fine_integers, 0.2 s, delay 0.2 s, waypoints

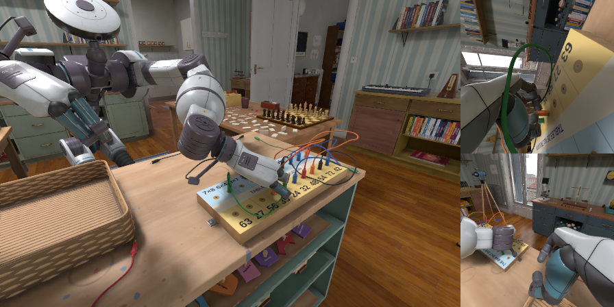R 764 -307 234, 0 47 -88, 100 -1 0, 11, tips 24 36 133, 26 80 135, 9 54 93. L 1017 -2 60, 17 74 -64, -99 14 -11, 0, tips 20 -48 132, 35 -69 136, 9 -55 79. Camera 1193 -467 372, -53 74 -41, 82 58 -2
76389,-30650,23421,-19535,-19347,-4882,1122,2403,3563,13329,2586,8040,13532,861,5409,9291,101679,-153,6028,-15878,17352,6198,0,2019,-4754,13199,3474,-6891,13559,879,-5517,7918

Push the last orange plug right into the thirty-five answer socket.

76606,-30692,23192,-19557,-19344,-4798,1208,2400,3520,13321,2562,8085,13527,858,5453,9309,101637,-41,5336,-15687,17498,6604,0,2517,-5454,12799,2973,-5989,12958,879,-5517,8218
